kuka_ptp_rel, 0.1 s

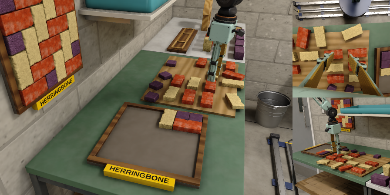R joints 23 29 115 3 35 -14, 658 -254 113, 4 1 -100, 19 98 2, 66. Torso joints 29. Base. Camera 621 846 622, 27 -81 -52, -95 -32 1

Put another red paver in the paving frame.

PTP_REL {A1 1.82, A2 -0.01, A3 -0.02, A4 -0.39, A5 0.03, A6 -0.55}
